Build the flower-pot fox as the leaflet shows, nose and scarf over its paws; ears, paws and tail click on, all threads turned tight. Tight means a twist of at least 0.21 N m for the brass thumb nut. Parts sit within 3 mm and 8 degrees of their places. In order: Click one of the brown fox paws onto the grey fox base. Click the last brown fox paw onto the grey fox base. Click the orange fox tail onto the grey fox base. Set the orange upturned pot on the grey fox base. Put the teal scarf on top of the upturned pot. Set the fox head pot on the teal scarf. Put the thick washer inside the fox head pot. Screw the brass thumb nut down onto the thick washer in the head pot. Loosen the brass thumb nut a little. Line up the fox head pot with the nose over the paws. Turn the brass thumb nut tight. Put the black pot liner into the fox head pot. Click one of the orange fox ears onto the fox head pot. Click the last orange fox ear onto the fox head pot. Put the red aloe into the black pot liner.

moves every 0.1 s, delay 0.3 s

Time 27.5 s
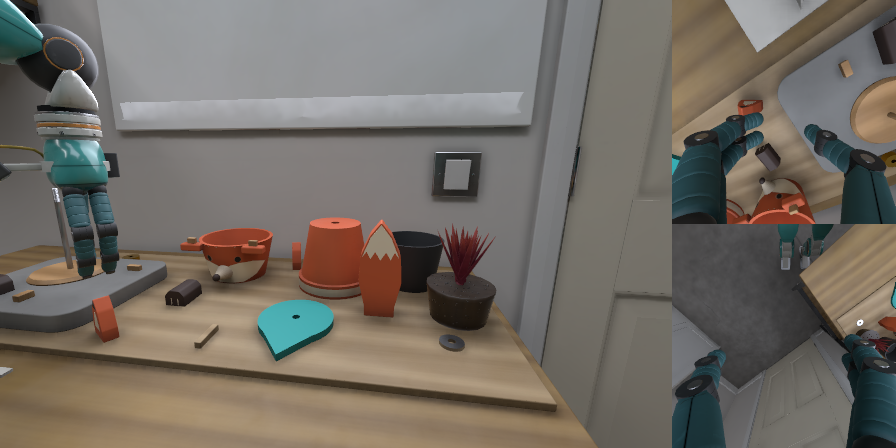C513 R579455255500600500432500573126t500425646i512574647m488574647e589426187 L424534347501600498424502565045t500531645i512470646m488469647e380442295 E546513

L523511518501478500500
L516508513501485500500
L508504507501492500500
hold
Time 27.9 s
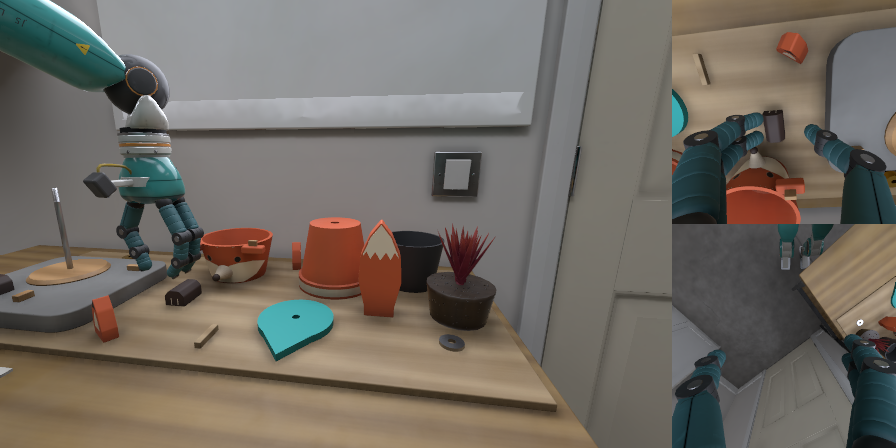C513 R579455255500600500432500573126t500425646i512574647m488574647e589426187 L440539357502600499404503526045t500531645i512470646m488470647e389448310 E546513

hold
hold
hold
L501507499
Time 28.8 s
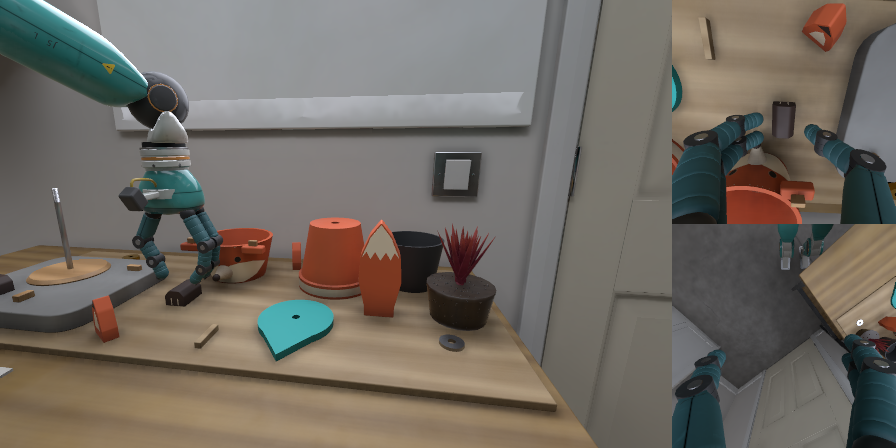C513 R579455255500600500432500573126t500425646i512574647m488574647e589426187 L443543359502600500401502516045t500531645i512470646m488470647e393451315 E546513

L499504500t500497500
Lt500490498i500508499m500508498
Lt500498500i500502500m500503500
Lt500492498i500507498m500508498
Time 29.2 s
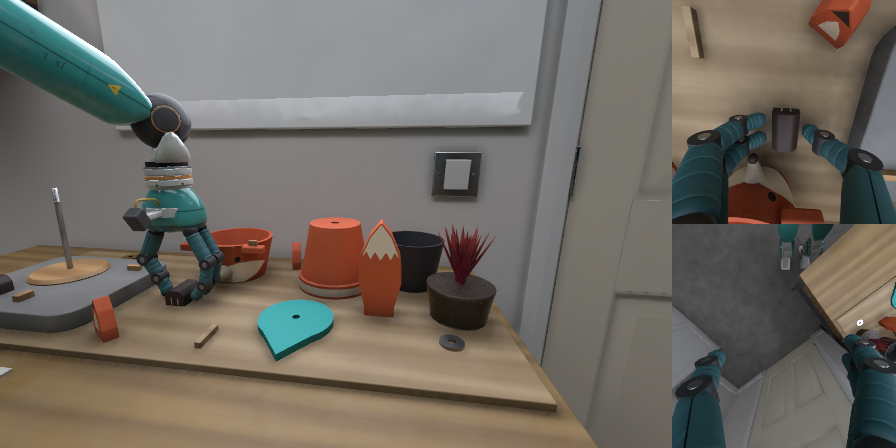C513 R579455255500600500432500573126t500425646i512574647m488574647e589426187 L444549359503600499401503516037t500528645i512473646m488474647e394453316 E546513

Lt500503501i500504501m500498501
hold
Lt500493498i500504499m500505499
Lt500479493i500514495m500516495
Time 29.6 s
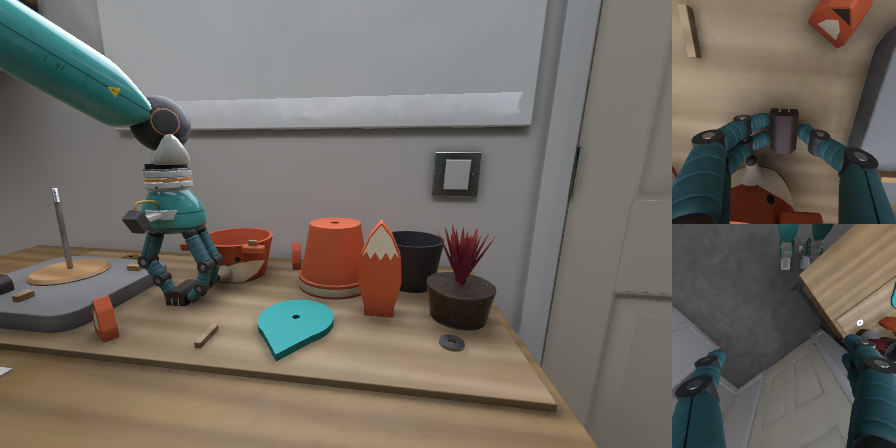C513 R579455255500600500432500573126t500425646i512574647m488574647e589426187 L444549359503600499401503516029t500523644i512477646m488478646e394453316 E546513

Lt500468485i500522490m500525490
Li500523490m500524490
Lt500470485i500525489m500526489
hold
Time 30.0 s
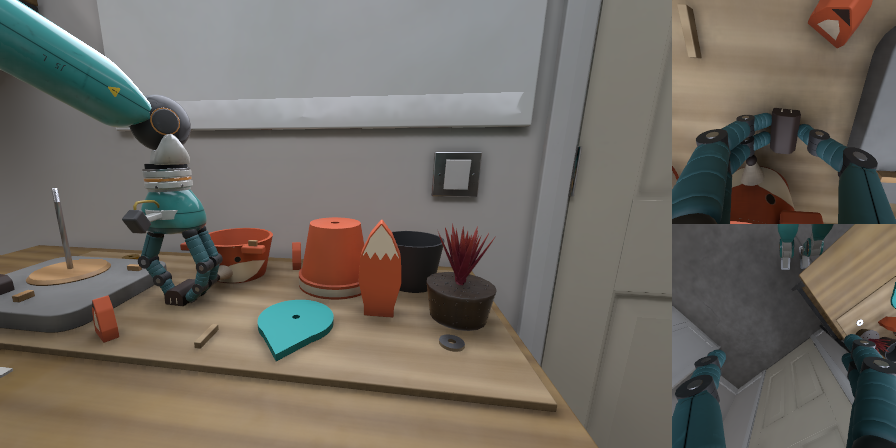C513 R579455255500600500432500573126t500425646i512574647m488574647e589426187 L444549359503600499401503516025t500522644i512480646m488479646e394453316 E546513

hold
L500489500
L500478500
L495475499
L488479496
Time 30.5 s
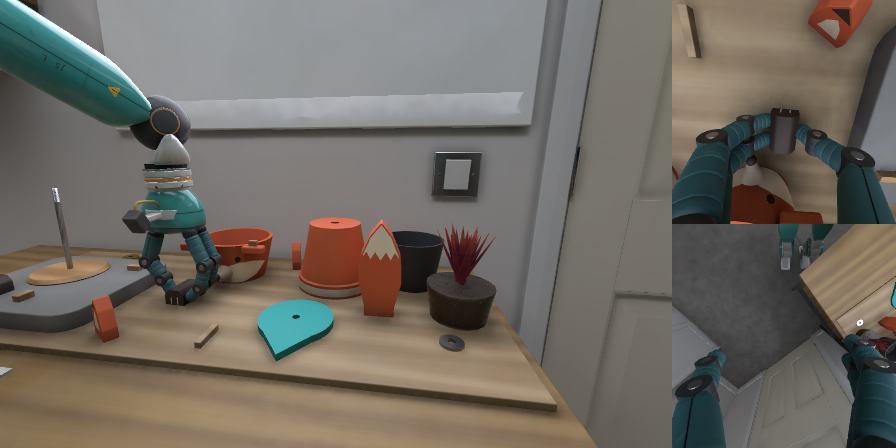C513 R579455255500600500432500573126t500425646i512574647m488574647e589426187 L443549359503600499401503516024t500520644i512480646m488479646e394453316 E546513

L475483493
L463488491500499500500e481488474
L451494488e479488469
L445498486500499500500e481487467
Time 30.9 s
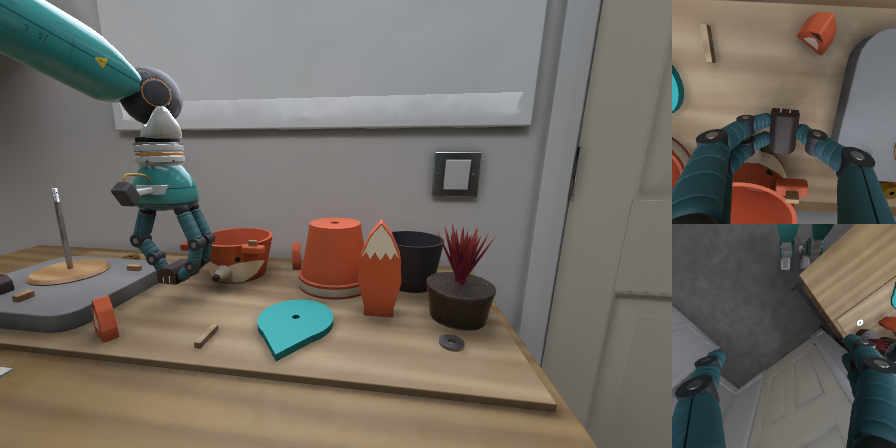C513 R579455255500600500432500573126t500425646i512574647m488574647e589426187 L440539358503600499401503516024t500520644i512480646m488479646e389448310 E546513

L443501485500498501500e485487468
L446500486e488490470
L452500488e490492475
L461500490500499500500e493495481
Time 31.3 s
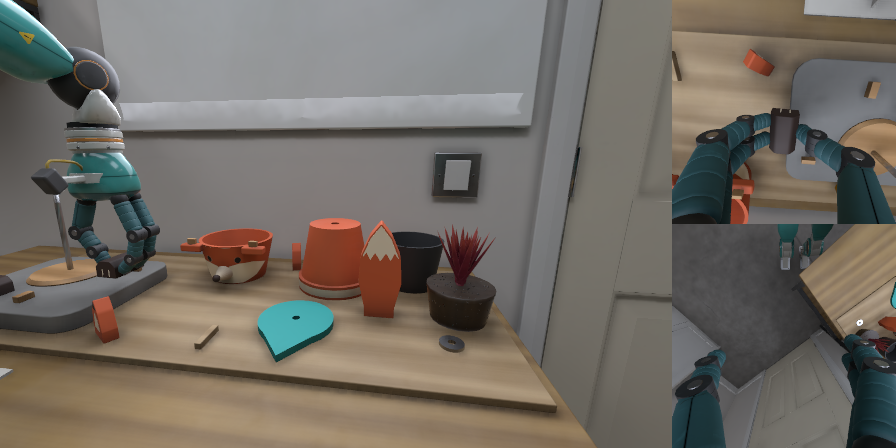C513 R579455255500600500432500573126t500425646i512574647m488574647e589426187 L421537354503600500401503515024t500520644i512480646m488479646e382444299 E546513

L473502493
L484505496
L493503499
hold
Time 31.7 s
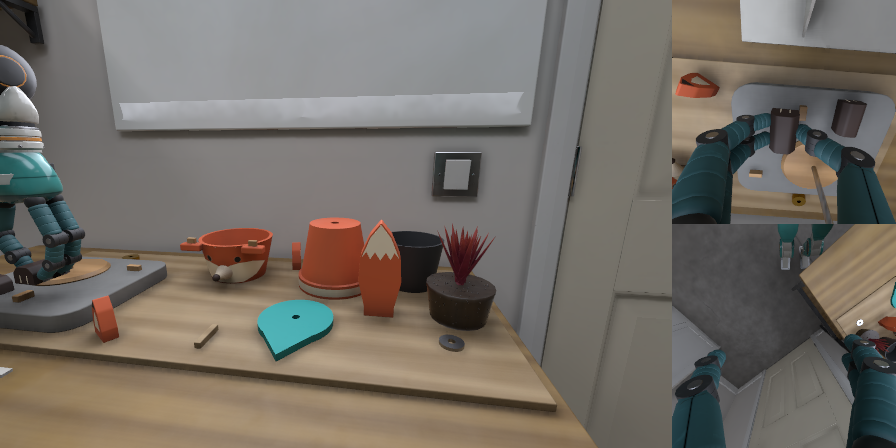C513 R579455255500600500432500573126t500425646i512574647m488574647e589426187 L400537349503600500401503513024t500520644i512480646m488479646e378440288 E546513

hold
L500504500
L499508500
L499507500
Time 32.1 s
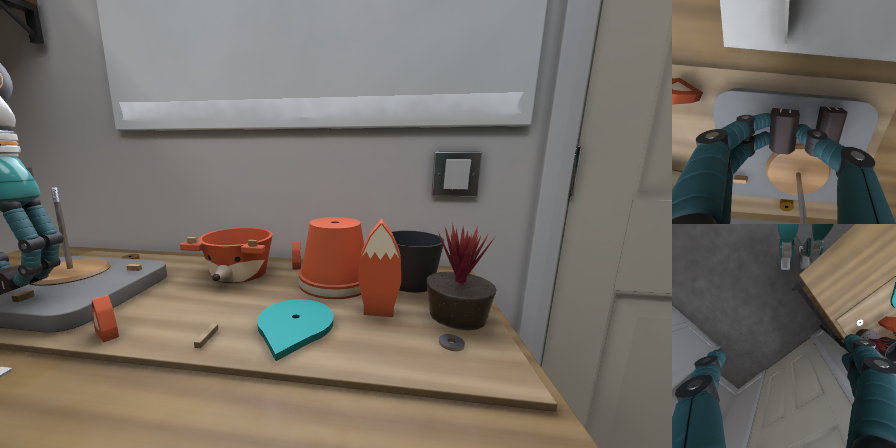C513 R579455255500600500432500573126t500425646i512574647m488574647e590426187 L396538347503600500401503513024t500520644i512480646m488479646e377440287 E546513

L500505500
L500504500
L500504500
L500504500
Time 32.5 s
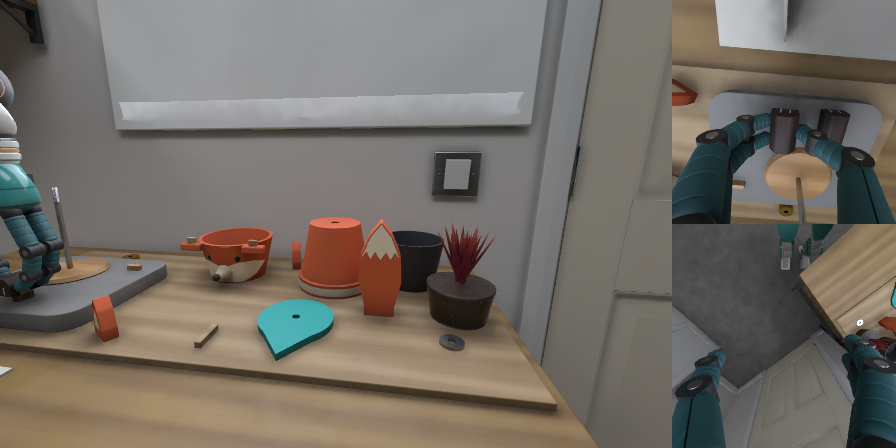C513 R579455255500600500432500573126t500425646i512574647m488574647e590426187 L396541347503600500401503513024t500520644i512480646m488479646e378440288 E546513

L500504500
L500503500
hold
hold
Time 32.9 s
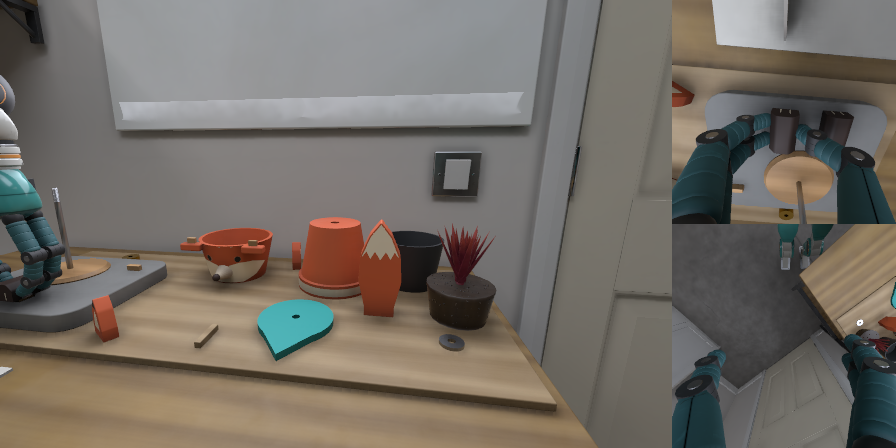C513 R579455255500600500432500573126t500425646i512574647m488574647e589426187 L396542347503600500401503513024t500520644i512480646m488479646e378441289 E546513

L500503500
L500506500
L500507500
L500509500
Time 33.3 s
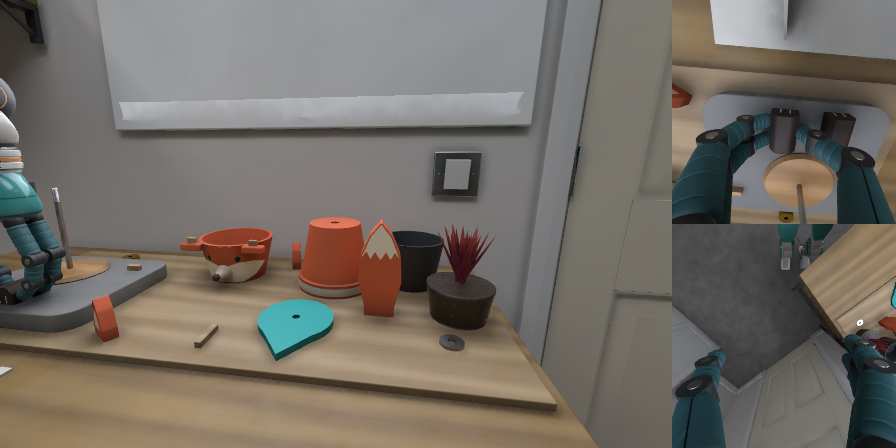C513 R579455255500600500432500573126t500425646i512574647m488574647e589426187 L396543347503600500401503513024t500520644i512480646m488479646e378441290 E546513

L499509500
Lt500470485i500523491m500525490
L499505500
L500501500
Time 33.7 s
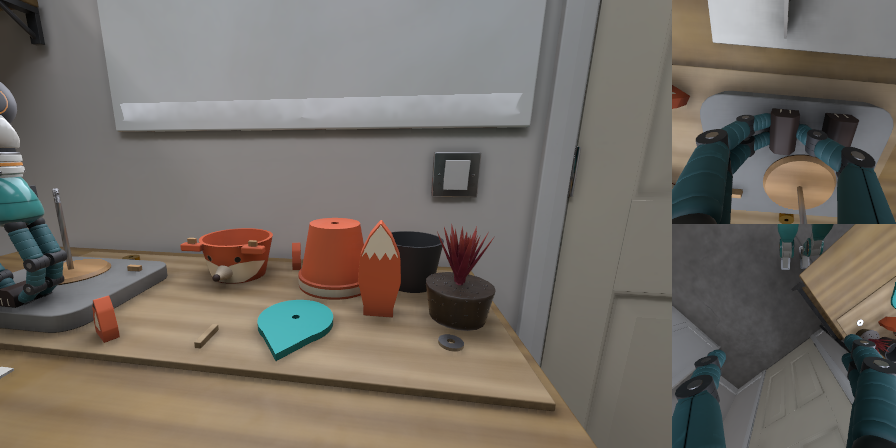C513 R579455255500600500432500573126t500425646i512574647m488574647e589426188 L396544348503600501401503513023t500520644i512480645m488480645e378441291 E546513

L500498500
L500497500
L500496500
hold
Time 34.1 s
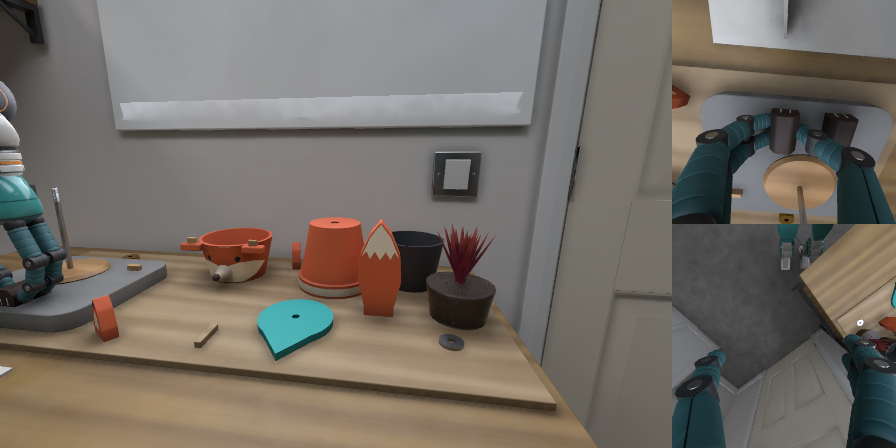C513 R579455255500600500432500573126t500425646i512574647m488574647e590426187 L396544348503600500401503513023t500520644i512480646m488479646e378441290 E546513

hold
Lt500484494i500513496m500513496
Lt500501500i500501500m500501500
Lt500501500i500499500m500499500
Lt500502500i500497500m500497500
Lt500503500i500497500m500497500
Lt500505500i500495500m500496500
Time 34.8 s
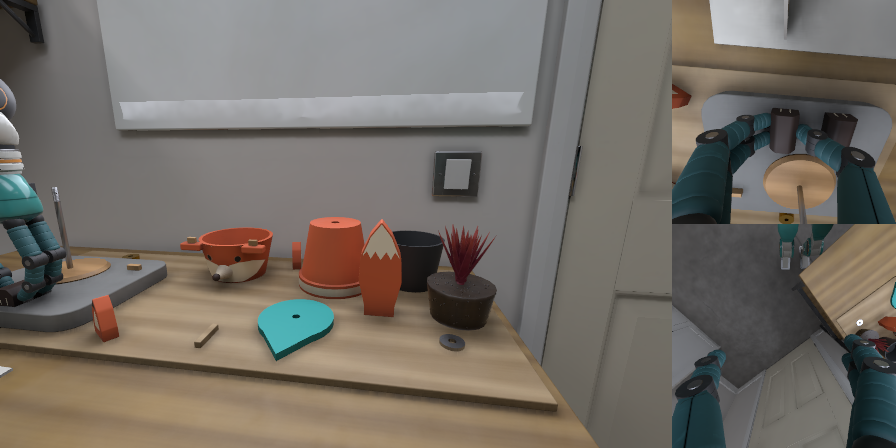C513 R579454255500600500432500573126t500425646i512574647m488574647e590426187 L396543347503600500401503513025t500521645i512479646m488479646e378441290 E546513

L500501499m500496500
hold
Lt500502501i500498500
hold
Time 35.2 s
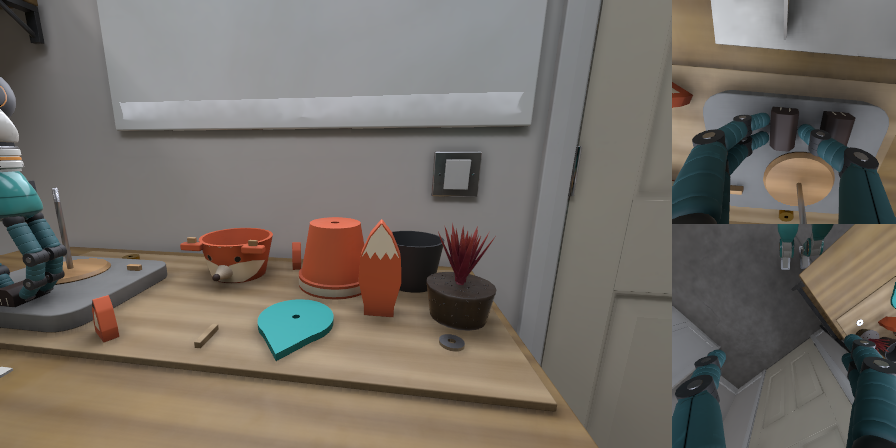C513 R579455255500600500432500573126t500425646i512574647m488574647e590426187 L396543348503600500401503513033t500525645i512476647m488475646e378440290 E546513

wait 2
L500489500t500501500i500499500m500499500e496500493
L501478500
L507476500500504500500i500499500
L516479501500508500500m500499500
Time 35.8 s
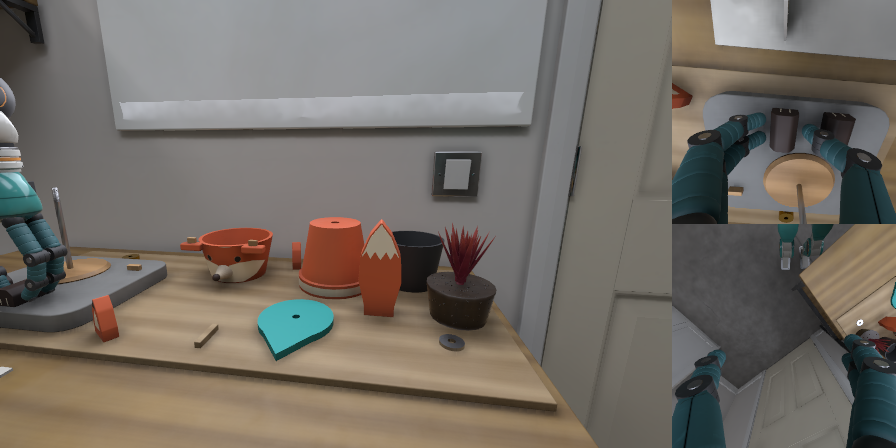C513 R579455255500600500432500573126t500425646i512574647m488574647e590426187 L396543347503600500401503513040t500529646i512472647m488472646e378440289 E546513

L531482502500513500500
L544485502499518500500
L553488502499521500500
L557490502499522499500e506510522
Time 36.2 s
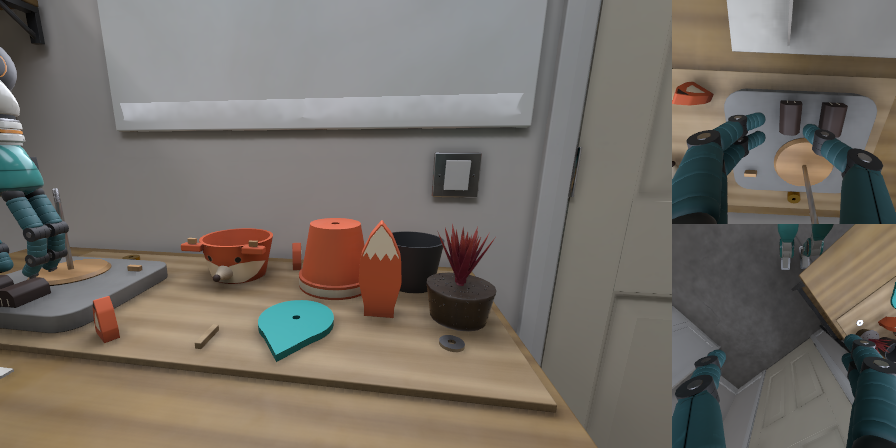C513 R579455255500600500432500573126t500425646i512574647m488574647e589426187 L399534348503600500402503519041t500530646i512472647m488472647e377439286 E546513

L559491501499522499500
L560491502500522499500
L560491502500522499500
L559491501499522499500
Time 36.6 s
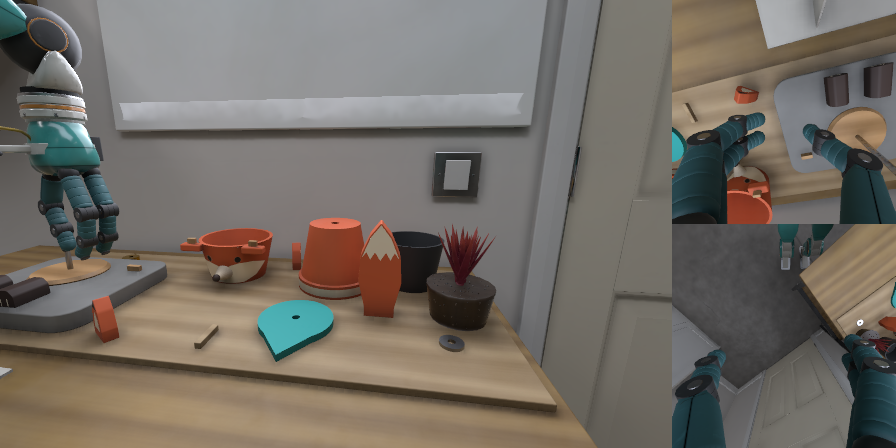C513 R579455255500600500432500573126t500425646i512574647m488574647e589426187 L424527348503600498414503551041t500530646i512471647m488471647e381442296 E546513

L559491501499523499500
L559491502500523499500
L559492502500522500500
L559492502499522500500
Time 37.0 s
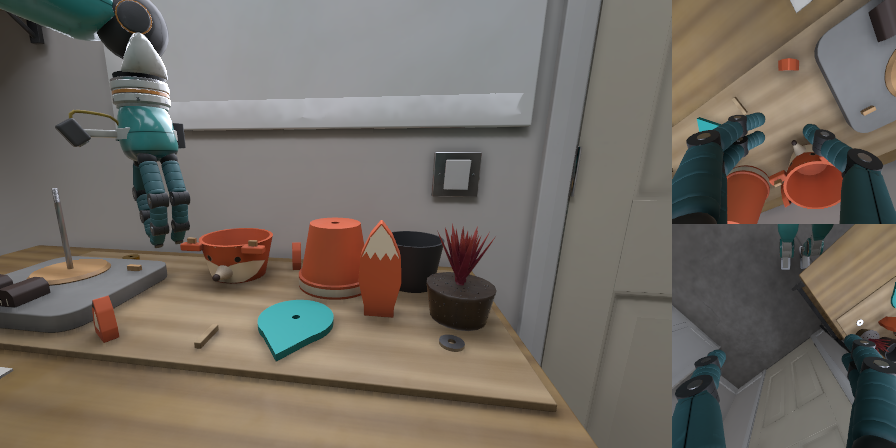C513 R579455255500600500432500573126t500425646i512574647m488574647e589426187 L450523348502600497435504576041t500530646i512471647m488471647e390448311 E546513

L559491501499522499500
L559491501500522499500e548509527
L558491501500522500500e551507523
L558491501500522500500
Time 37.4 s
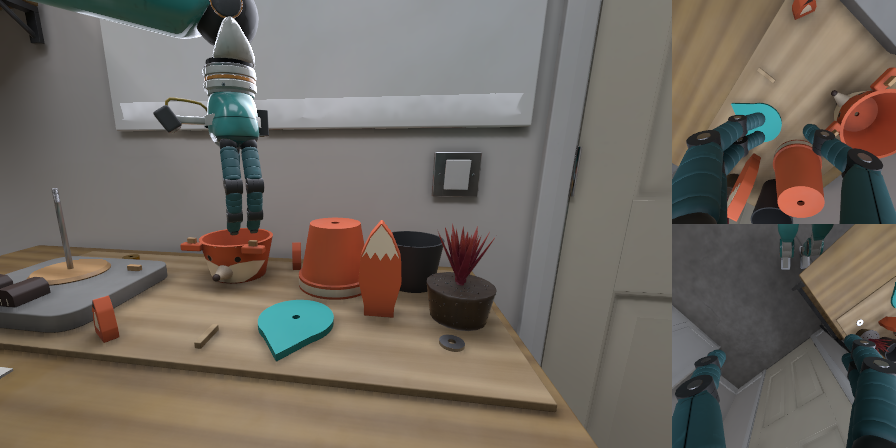C513 R579455255500600500432500573126t500425646i512574647m488574647e589426187 L472520348501600496461504592042t500530646i512471647m488471647e403454323 E546513

L554493501500520500500
L547494501500518500500
L535496501500514499500
L524498500500509499500
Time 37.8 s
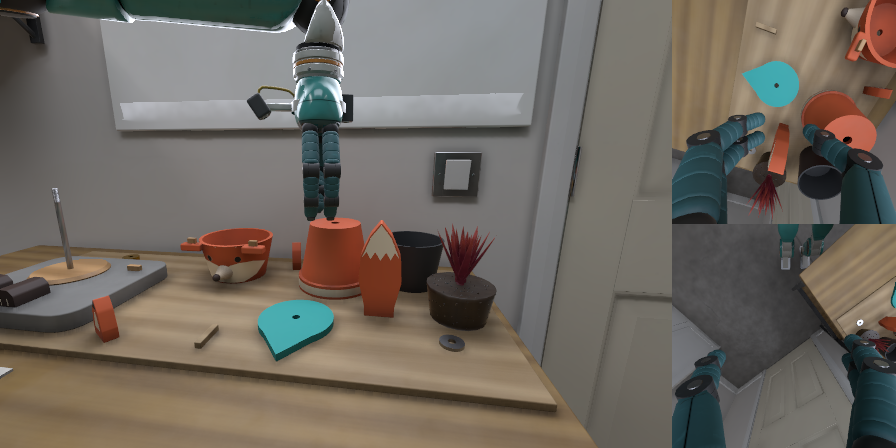C513 R579455255500600500432500573126t500425646i512574647m488574647e589426187 L498515349500600495494505600042t500530646i512471647m488471647e426458333 E546513

L512500500500505500500
L504500500
hold
hold
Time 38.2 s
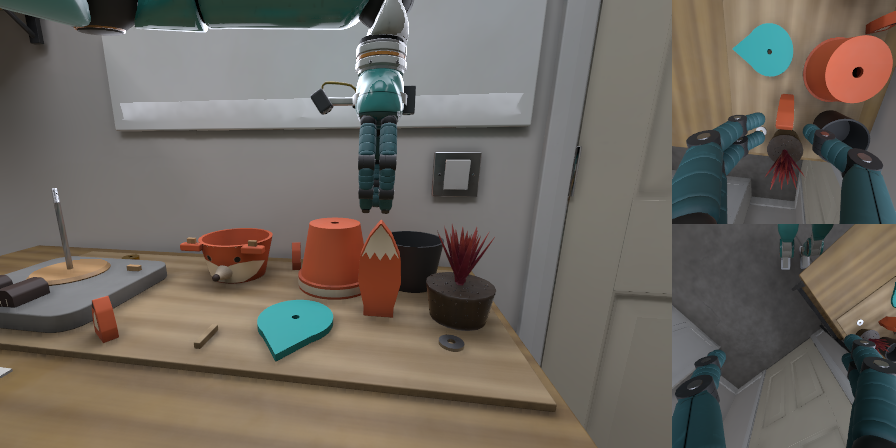C513 R579455255500600500432500573126t500425646i512574647m488574647e589426187 L514514349499600495515506599042t500530646i512471647m488471647e442460336 E546513

L500510499
L500522499500500499500
L500530499
L500531500
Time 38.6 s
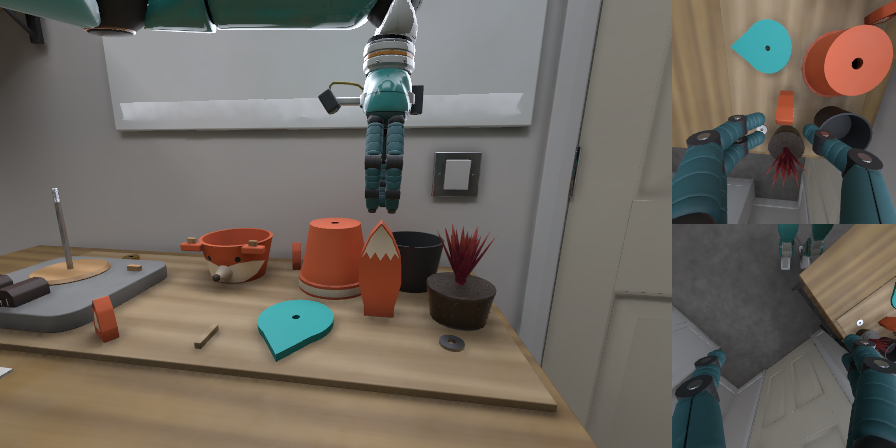C513 R579455255500600500432500573126t500425646i512574647m488574647e589426187 L515514349499600495517505598042t500530646i512471647m488471647e443460336 E546513

L500531499
L500528499t500495500i500504500m500504500
L500520500i500505500m500505500
L499513501t500495500i500505500
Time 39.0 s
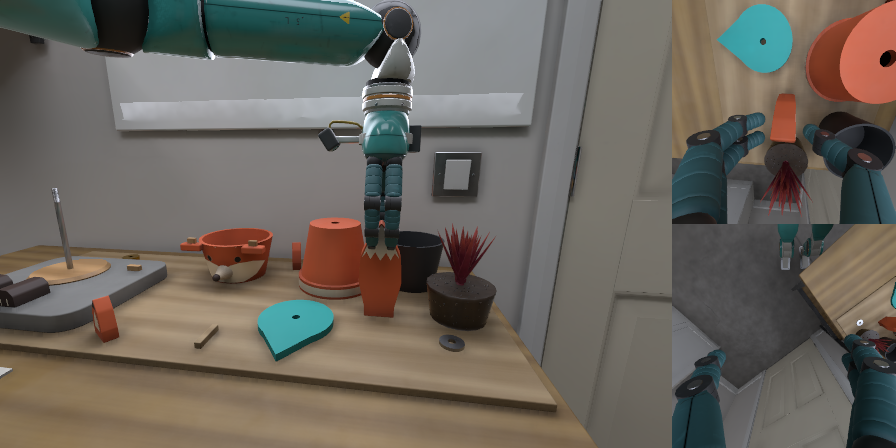C513 R579455255500600500432500573126t500425646i512574647m488574647e589426187 L515526348499600495517505598042t500530646i512471647m488471647e443465336 E546513

Lt500497499
L500502499t500491497i500507498m500506498
Lt500499500i500501500m500501500
L500500500t500497500i500504500m500504500
